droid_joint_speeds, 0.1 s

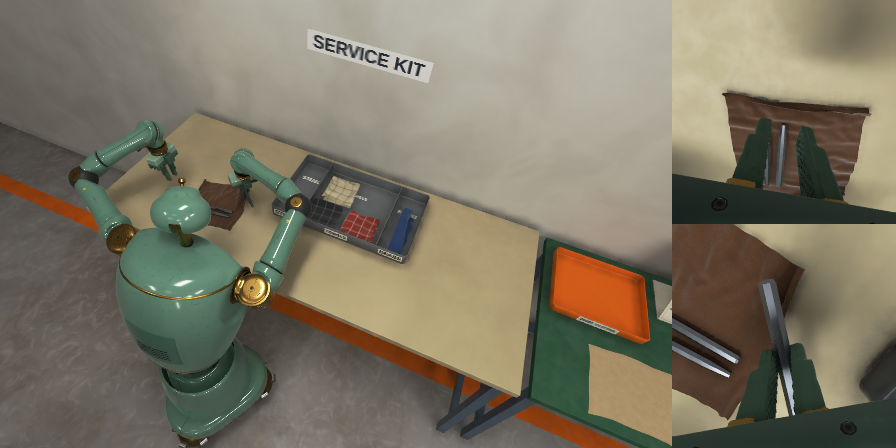R joints 127 7 -92 82 132 -97 -125, 568 51 104, 15 17 -97, 75 -66 0, 13. L joints 131 67 -85 107 164 -136 3, 481 328 152, -1 -13 -99, 100 -6 0, 23. Torso joints 149. Base. Camera -350 -621 1287, 60 17 -78, 36 -93 7

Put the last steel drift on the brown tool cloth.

[-0.20, -0.18, 0.15, -0.03, -0.08, 0.00, -0.45, 0.94, 0.00, -0.01, 0.00, 0.00, 0.00, 0.00, 0.01, 0.79, 0.000, 0.000, 0.000, 0.00]
